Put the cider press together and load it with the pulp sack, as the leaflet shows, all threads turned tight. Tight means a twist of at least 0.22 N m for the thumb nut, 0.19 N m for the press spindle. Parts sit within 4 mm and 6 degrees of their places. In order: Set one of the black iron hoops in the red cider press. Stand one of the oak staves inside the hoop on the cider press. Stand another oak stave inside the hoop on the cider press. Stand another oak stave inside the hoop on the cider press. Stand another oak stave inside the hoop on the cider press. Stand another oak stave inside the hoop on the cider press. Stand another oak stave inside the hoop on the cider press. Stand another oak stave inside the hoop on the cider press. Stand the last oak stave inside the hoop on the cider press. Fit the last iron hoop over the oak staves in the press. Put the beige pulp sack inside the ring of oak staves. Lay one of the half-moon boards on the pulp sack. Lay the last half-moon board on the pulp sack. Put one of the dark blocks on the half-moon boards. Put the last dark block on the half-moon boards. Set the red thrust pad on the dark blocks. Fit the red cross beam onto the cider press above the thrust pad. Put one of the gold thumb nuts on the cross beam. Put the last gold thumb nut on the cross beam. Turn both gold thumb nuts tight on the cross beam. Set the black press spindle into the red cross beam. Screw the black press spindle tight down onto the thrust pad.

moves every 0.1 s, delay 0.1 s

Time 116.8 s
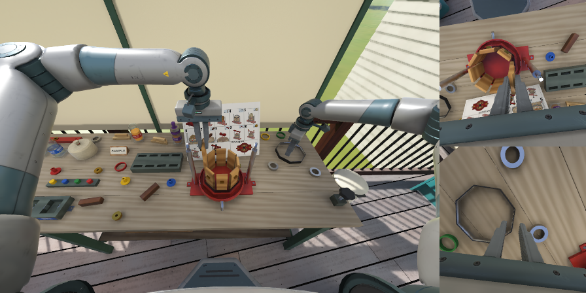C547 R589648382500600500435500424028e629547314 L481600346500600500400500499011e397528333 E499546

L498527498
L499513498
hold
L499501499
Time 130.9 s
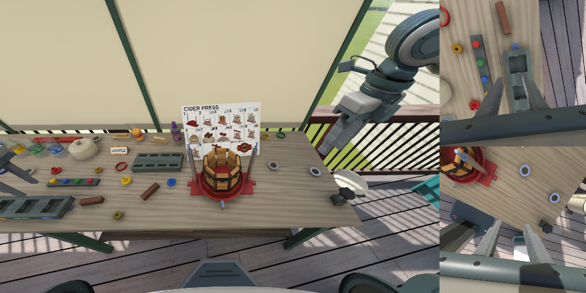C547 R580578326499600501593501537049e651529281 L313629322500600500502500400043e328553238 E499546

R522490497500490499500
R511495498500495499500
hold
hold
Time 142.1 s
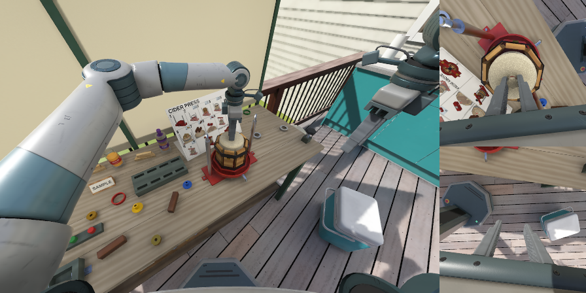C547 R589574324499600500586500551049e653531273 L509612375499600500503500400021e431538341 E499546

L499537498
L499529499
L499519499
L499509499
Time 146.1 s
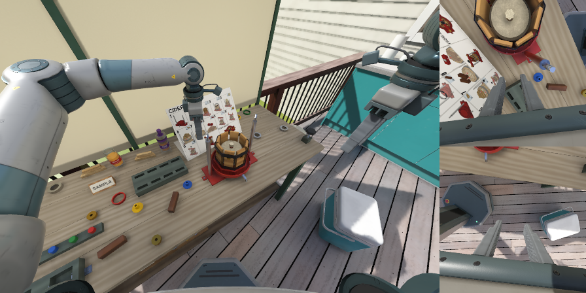C547 R589574324499600500586500551049e654531274 L470608374500600500514500401034e398536335 E499546

L415509494500493501500
L415509495499493501500
L415509495499493501500
L415509495500493500500e449508461
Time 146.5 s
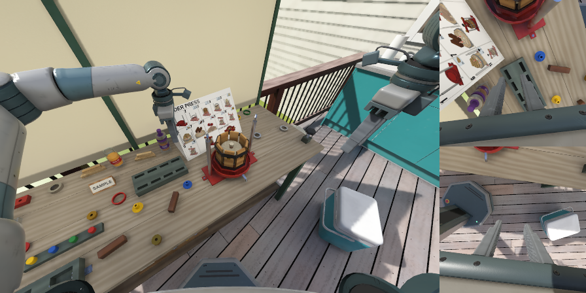C547 R589575324499600500586500551049e654531274 L444611373500600500522500402034e377538324 E499546

L415509495500493500503e452506459
L415508495500492500500
L415508495500492500500
L415508495500493501500
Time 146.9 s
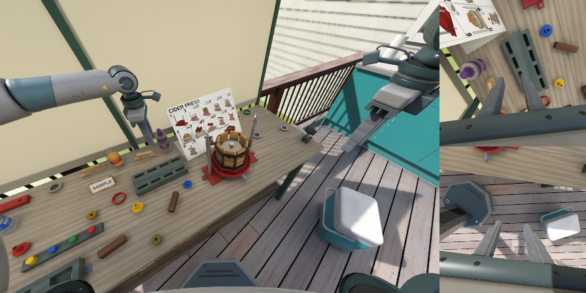C547 R589574324499600500586500551049e654531274 L416614372501600500530500405037e360540311 E499546

L416509495500493501500
L416509495500493501500
L416509495500493501500e476507466
L415508495500493501500e480506470
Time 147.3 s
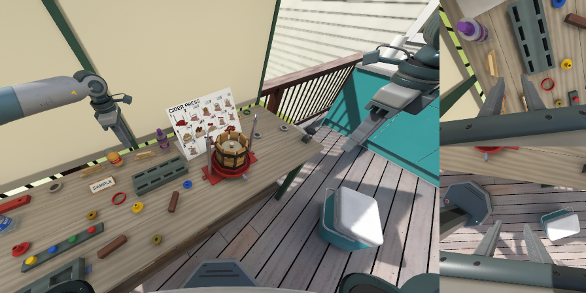C547 R589574324499600500586500551049e654531274 L389617371500600500537500407037e348544298 E499546

L416509495500493501500e483505472
L416509495500493500500e486507476
L416509495500493500500e489507480
L416509495501493501500e492505486
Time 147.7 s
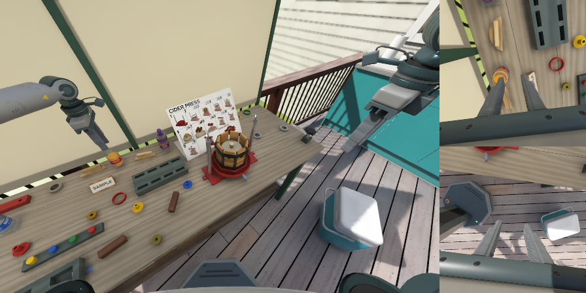C547 R589574324500600500586500551049e654531274 L362621370501600500544499410037e342546288 E499546

L418512495501493501500
L431527496501494501500
L448545497500495501500
L470559498
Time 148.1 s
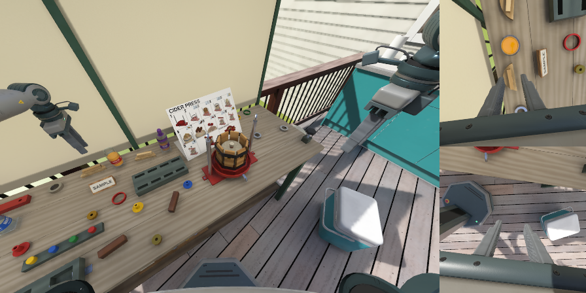C547 R589574324500600500586500551049e654531274 L340625369501600500550500414037e340548284 E499546

L486562499
L500500499498500499500
hold
hold
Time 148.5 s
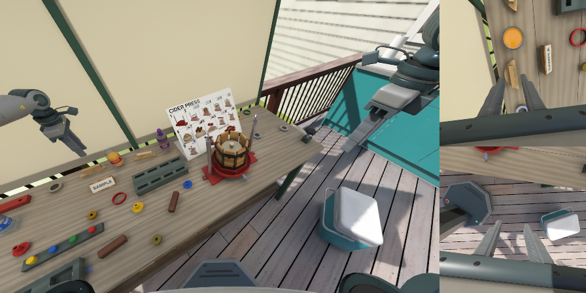C547 R589574324500600500586500551049e654531274 L335629369500600500552500414037e340550284 E499546

hold
hold
L500508498502500501500
L499518496503499502500
L497530494505499503500
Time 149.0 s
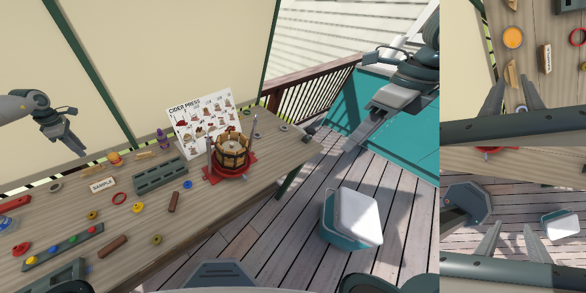C547 R589574324500600500586500551049e654531274 L335630369501600500552500414037e340550284 E499546

L497538494506498503500
L496545495505499503500
L497548497504499502500
L498547500
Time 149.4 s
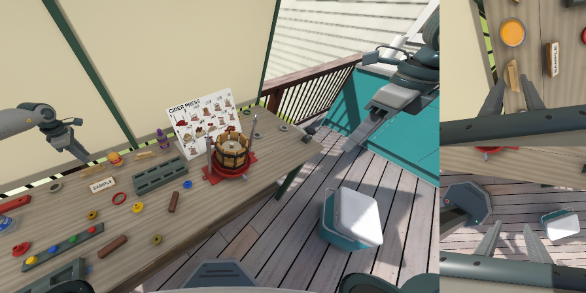C547 R589574324500600500586500551049e654531274 L334641367497600506553506415037e338554280 E499546

L499544501
L499536502
L499527501
L499515500
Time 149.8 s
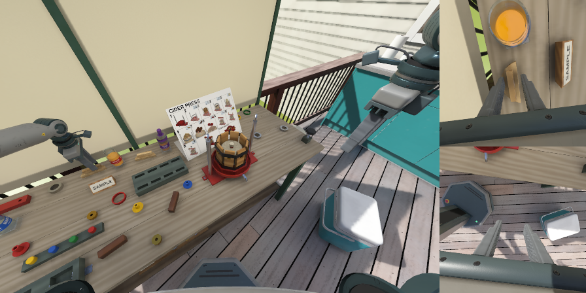C547 R589574324500600500586500551049e654531274 L333655367496600507553508416037e339560282 E499546

hold
L501501499
hold
hold
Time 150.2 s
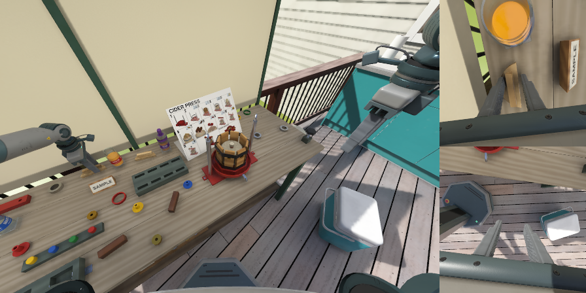C547 R589574324500600500586500551049e654531274 L333660368496600507553508416037e340562283 E499546

hold
hold
L502499500
hold
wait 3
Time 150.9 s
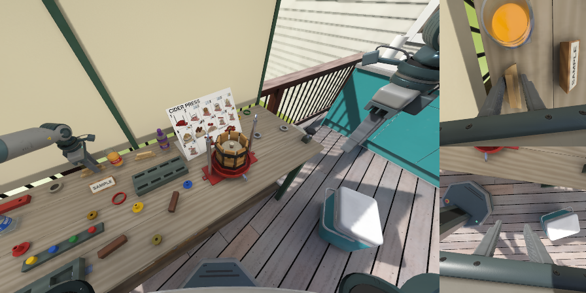C547 R589574324500600500586500551049e654531274 L333660368496600507553508416037e340562284 E499546

L500498499500500500463
hold
hold
L501499499
L501497499
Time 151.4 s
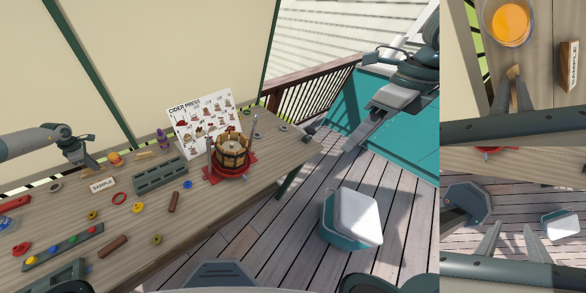C547 R589574324500600500586500551049e654531274 L333660368496600507553508416013e340562284 E499546

L501489499
L500476499
L500454499e496480495
L500435499
L500421499
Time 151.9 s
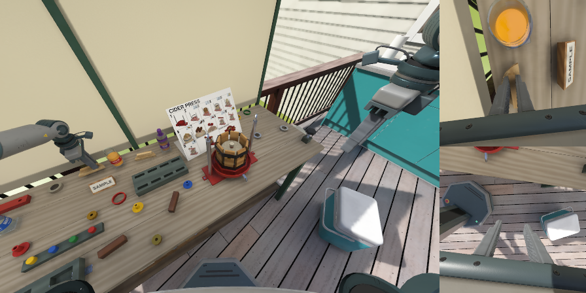C547 R589574324500600500586500551049e654531274 L333655368496600507553508416013e339559282 E499546

L502416499
L506415499
L514418500
L535436502
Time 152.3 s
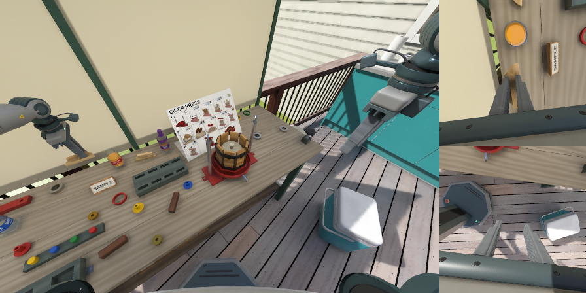C547 R589575324500600500586500551049e654531274 L333634368496600508553509416013e337552278 E499546

L558458505499500500500e507484513
L576477507e511488523
L584488508498500500500e514490527
L586492507e516491530
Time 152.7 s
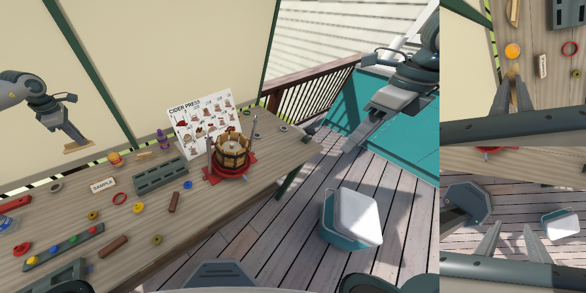C547 R589575324500600500586500551049e654531274 L348613370496600507553508416013e338545280 E499546

L586494507
L586494507499501498500
L587494507
L587494507499501498500
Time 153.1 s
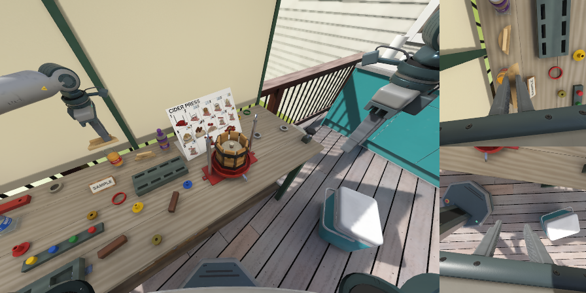C547 R589574324500600500586500551049e654531274 L376610372496600506553507416013e344542290 E499546

L587494507499500499500e534491545
L587494507499500499500e539490547
L586494507499500499500e543489547
L586494507499500499500
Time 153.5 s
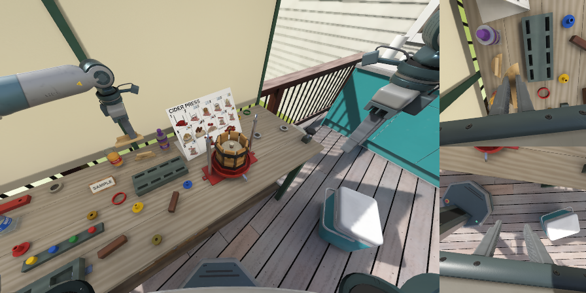C547 R589574324500600500586500551049e654531274 L403609375497600505553506415013e354540304 E499546

L586494507499500499500
L586494507499500499500
L586495507
L586495507499500498500e562495541
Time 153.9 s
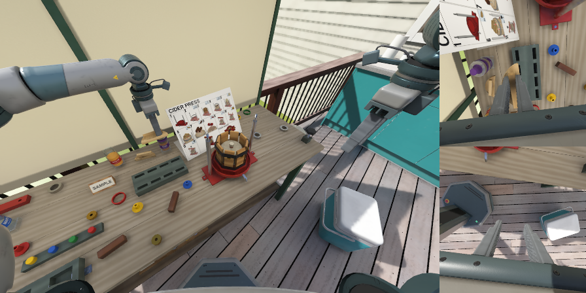C547 R589574324500600500586500551049e654531274 L431607377497600503553504415013e369537319 E499546

L586494507e565495538
L586494507e567495534
L586494507500501499500e573496532
L585494507499501499500
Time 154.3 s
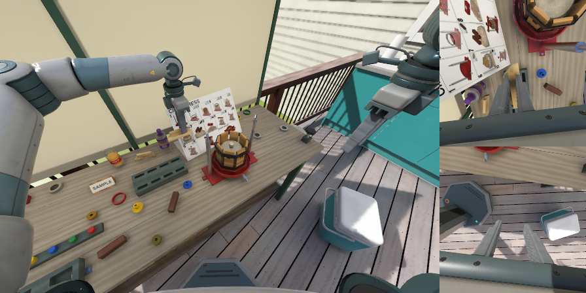C547 R589574324500600500586500551049e654531274 L459606380498600502553502415013e389535331 E499546

L585494507
L585494507
L584495507500500499500
L576499506
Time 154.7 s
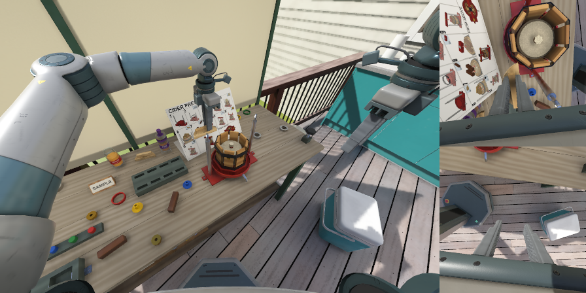C547 R589574324500600500586500551049e653531274 L486604382499600500552501415013e414534339 E499546

L565506505500500499500
L543513503
L523516501
L507513500
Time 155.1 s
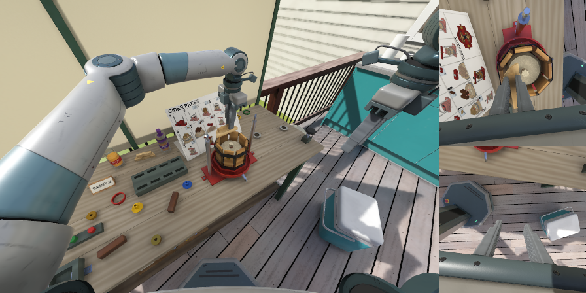C547 R589574324499600500586500551049e653531274 L509606384499600499552500415013e435536342 E499546

hold
hold
hold
hold
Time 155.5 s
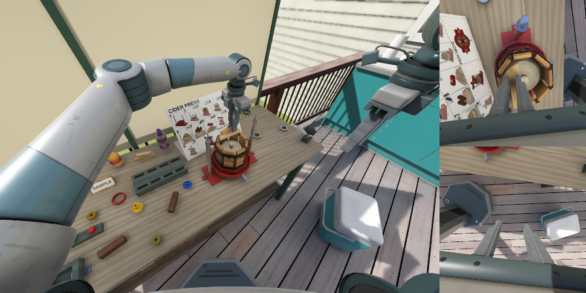C547 R589574324500600500586500551049e653531274 L511609385500600500552500415013e437538342 E499546

hold
hold
L497499498
hold
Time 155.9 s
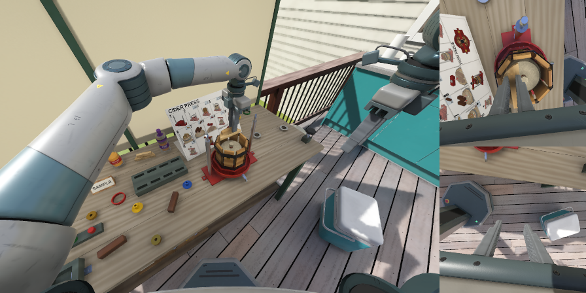C547 R589574324499600500586500551049e653531274 L511609385500600500552500415013e437538342 E499546

hold
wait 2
L499503500
L499508500
L499514500500500499500
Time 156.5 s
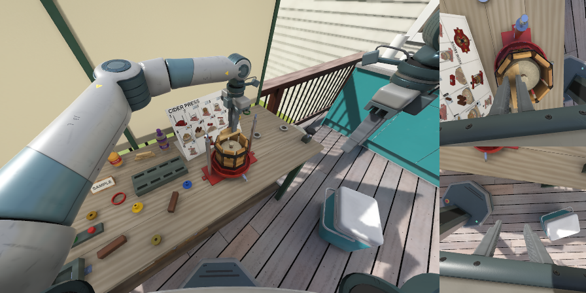C547 R589574324499600500586500551049e653531274 L511609385500600500552500415013e437538342 E499546

L499518499
L499520499
L499522499
L499522499
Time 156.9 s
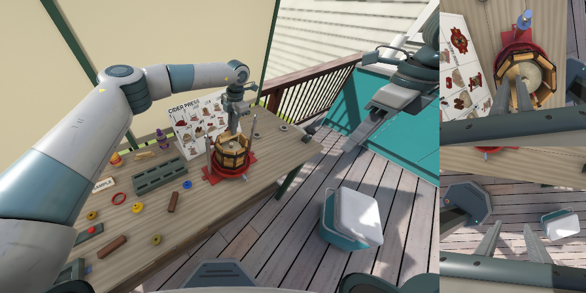C547 R589574324499600500586500551049e653531274 L511614385500600500552500415013e437542342 E499546

L499521499
L499517499
L499513499
hold
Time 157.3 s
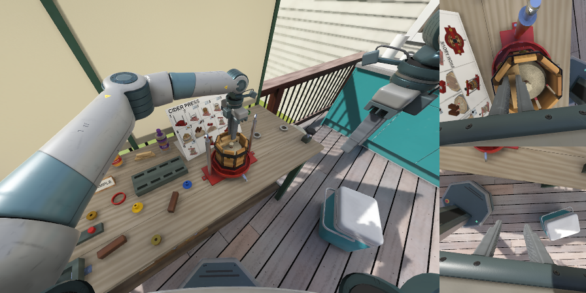C547 R589574324499600500586500551049e653531274 L511622385500600500552500415013e437546342 E499546

L499503498
L499500498
hold
hold
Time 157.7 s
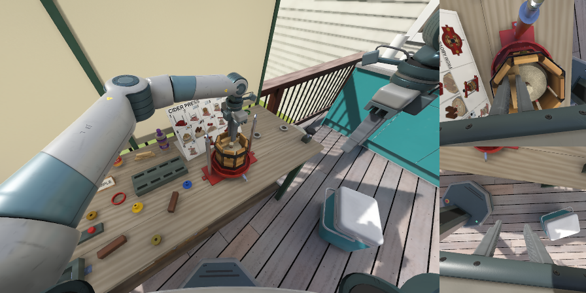C547 R589574324499600500586500551049e653531274 L511624385500600500552500415013e437547343 E499546

L499499499500500500510
L499499499500500500506
hold
hold
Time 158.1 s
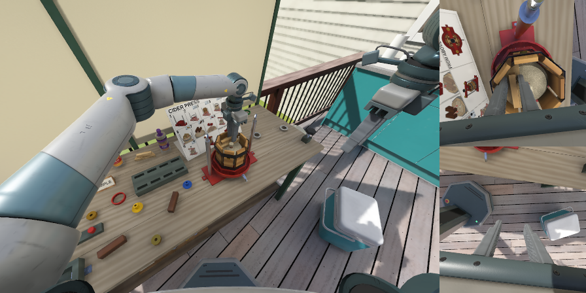C547 R589574324499600500586500551049e653531274 L511624385500600500552500415021e437547343 E499546

L499498499
hold
L499497499
L499489499
L498478498500499500500
L493459497500494500500
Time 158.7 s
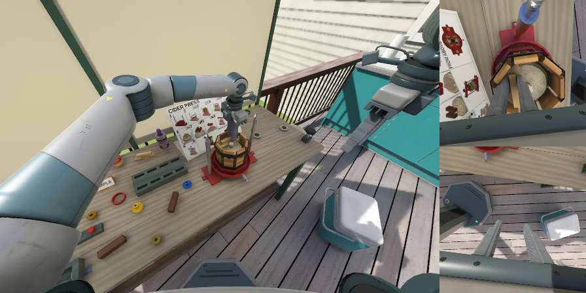C547 R589574324499600500586500551049e653531274 L511624385500600500552500415019e437547342 E499546

L484448496500486500503
L463456492500469500500
L443474488500452500503e445477493
L427492486500439500500e431486490
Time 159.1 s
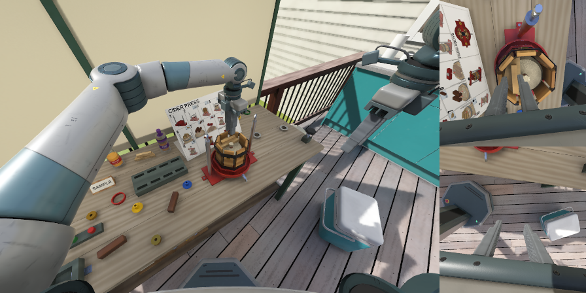C547 R589574324499600500586500551049e653531274 L507610384500600500563500423022e432539342 E499546

L420501486499433500500e427491486
L418505489499433500500e430494483
L418506492499434500504
L417506497499437500500
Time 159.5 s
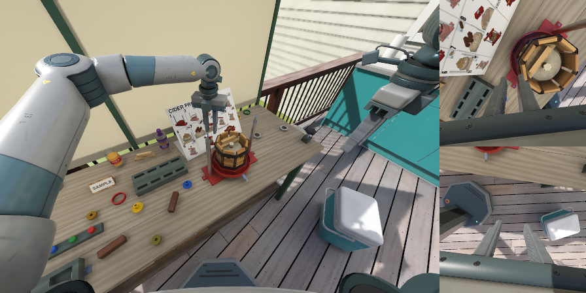C547 R589574324499600500586500551049e653531274 L483609380501600500598499481025e409534338 E499546

L417505501499439500500
L416506505499443500500
L416506509500446500504
L416506512500448501500
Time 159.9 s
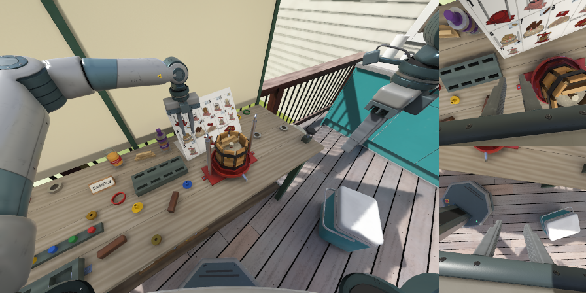C547 R589574324499600500586500551049e654531274 L457611381501600500588499548029e388534330 E499546

L417506513500449501500e461503476
L417505513499449501500e466502477
L417505513500450500503e469502478
L417505514500450500500
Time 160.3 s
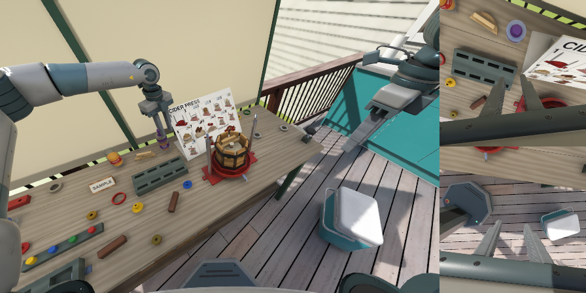C547 R589574324499600500586500551049e654531274 L431613385500600500547500588033e374535322 E499546

L418508514500450500500
L424517512500453501500
L433530510500459501500
L454549507500472501500
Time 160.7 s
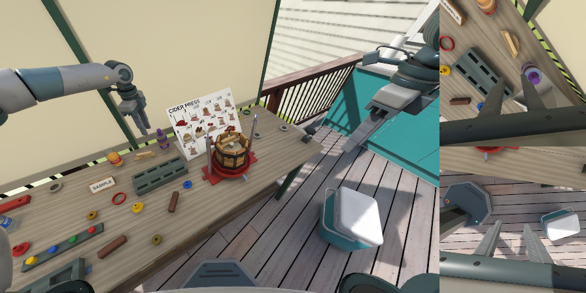C547 R589574324499600500586500551049e654531274 L405616390501600500493500600036e365537315 E499546

L474564504
L490570501
L498565499
L500550499
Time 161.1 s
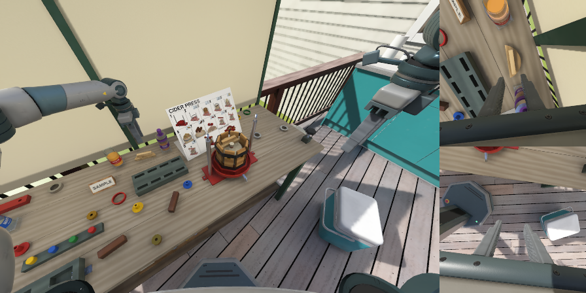C547 R589574324500600500586500551049e654531274 L393634392501600499469501595036e364546315 E499546

L501534499
L500519499
hold
hold
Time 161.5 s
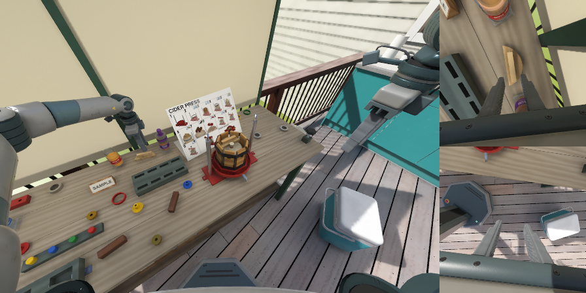C547 R589574324500600500586500551049e654531274 L393648392500600499469501595036e365554316 E499546

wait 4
L501499499
hold
hold
L501506499
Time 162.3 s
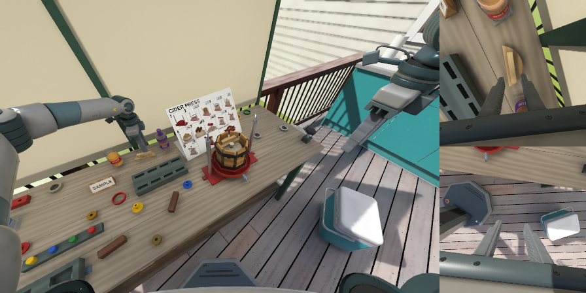C547 R589574324500600500586500551049e654531274 L393649392500600500469500595036e365554316 E499546

L501514500e506506504
L501523500500501500500e508512506
L501527500e508515505
L501526499e507515504
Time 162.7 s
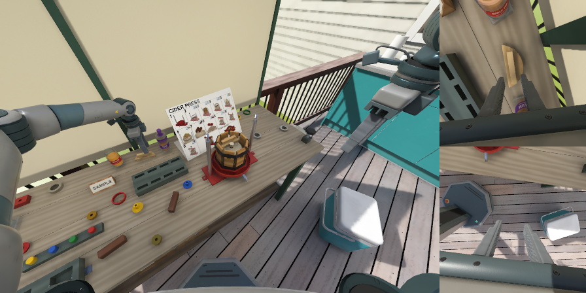C547 R589574324500600500586500551049e654531274 L393652393500600500469500595036e366556317 E499546

L500521499e506513503
L500512499e505508503
Le504503502
hold
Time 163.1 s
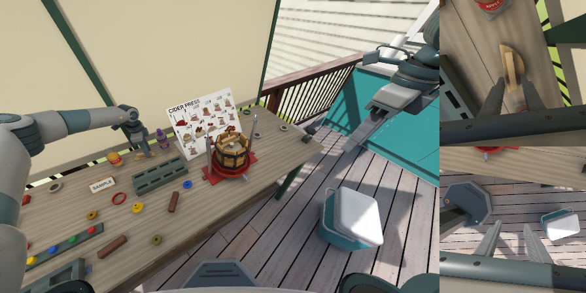C547 R589574324500600500586500551049e654531274 L394659392500600500470500595036e367559318 E499546

hold
hold
hold
L500500499500500500464
hold
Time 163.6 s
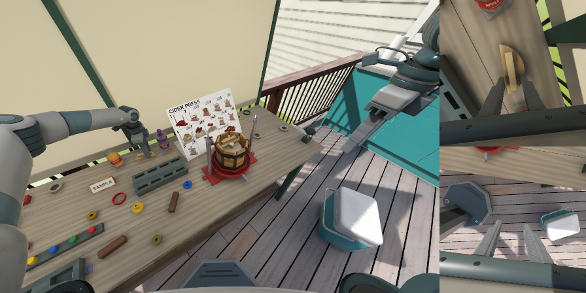C547 R589575324500600500586500551049e654531274 L394661393500600500470500595036e368560318 E499546

hold
hold
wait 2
L499494499
L499484499
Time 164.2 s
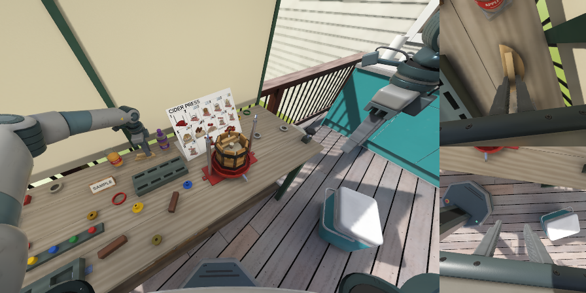C547 R589575324500600500586500551049e654531274 L394661393500600500470500595013e368560318 E499546

L499467499
L499447499
L500430499
L500420498500500500500
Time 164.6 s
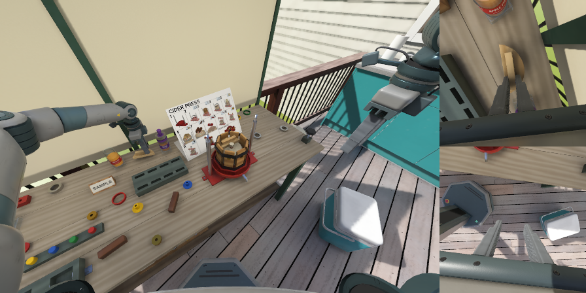C547 R589575324500600500586500551049e654531273 L393653393500600500470500595013e366556317 E499546

L500416498
L500415498
L505417498500504500500e502461497
L514420496500512500500e506462499
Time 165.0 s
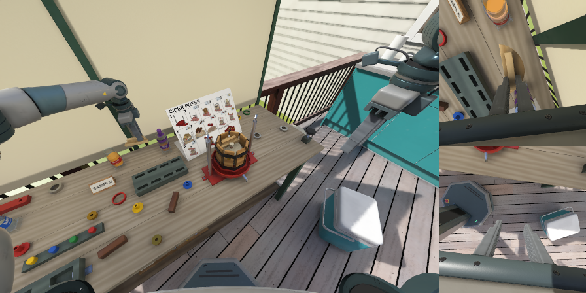C547 R589575324500600500586500551049e654531274 L393631393500600500470500595013e363544314 E499546

L531431493500527500500e511466503
L550446489500544500500
L566459486500558501500
L574467485500565501500
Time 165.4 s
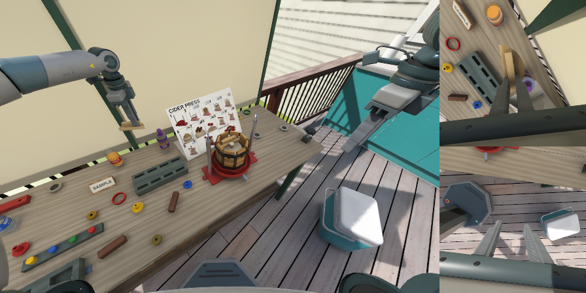C547 R589574324500600500586500551049e654531274 L399606392500600501486499599013e364532313 E499546

L577470484499568500500
L578471484499568500500
L578471484499569500500
L578471484500569500500e540485522
